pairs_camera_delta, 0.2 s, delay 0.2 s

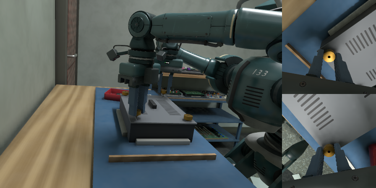R 88 -15 803, -10 96 25, -98 -14 16, 23. L -10 40 547, -9 97 24, 62 -14 77, 24. Base. Camera 272, 10 -96 -24

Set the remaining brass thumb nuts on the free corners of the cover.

R: position x=-1 y=+10 z=+2 rotation rx=+0.0 ry=+0.1 rz=+0.0 grip=-23 | L: position x=-1 y=+10 z=+3 rotation rx=+0.0 ry=+0.1 rz=+0.0 grip=-23 | base forward=+0 left=+0 turn_left=+0.0
